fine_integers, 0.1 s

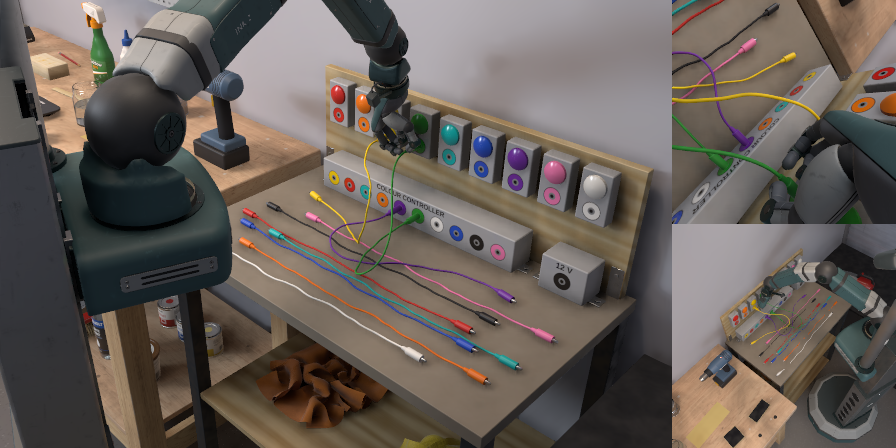R 617 329 1016, 44 -42 -79, -16 83 -53, 8, tips 18 31 106, 18 64 108, 6 43 74. Base. Camera -62 -852 1656, 35 79 -51, 91 -41 -1
61740,32910,101618,-3870,26250,-7092,760,1769,3089,10622,1811,6355,10757,592,4344,7418,0,0,0

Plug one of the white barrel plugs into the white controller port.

61068,33124,102701,-3867,26246,-7101,766,1777,3073,10623,1782,6307,10754,581,4373,7390,4,1,-1
